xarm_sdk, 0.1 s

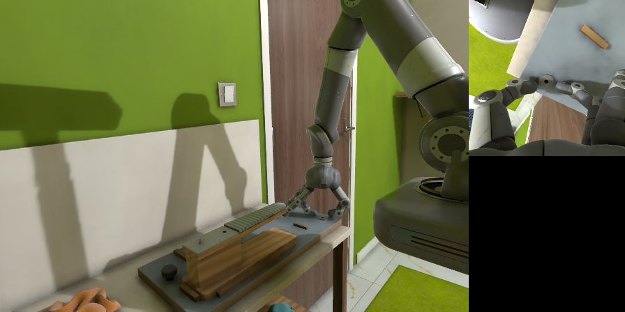R 429 -90 37, 0 0 -100, 85 53 0, 32, tips 0 -29 158, 30 124 158, 0 26 160, -30 125 157. Camera -69 685 426, 76 -62 -18, -64 -77 -6
arm.set_servo_cartesian([429.3, -90.4, 37.3, 179.9, 0.2, 121.9])
arm.set_gripper_position(177)
arm.move_thumb(0.0, -29.0, 158.1)
arm.move_index(30.3, 123.9, 157.8)
arm.move_middle(0.0, 26.0, 159.9)
arm.move_ring(-30.3, 124.7, 156.9)

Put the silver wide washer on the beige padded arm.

arm.set_servo_cartesian([429.4, -90.4, 32.5, 179.8, 0.3, 121.9])
arm.move_thumb(0.0, -28.6, 158.0)
arm.move_index(30.3, 125.3, 157.1)
arm.move_middle(0.0, 26.8, 160.2)
arm.move_ring(-30.3, 124.6, 157.0)
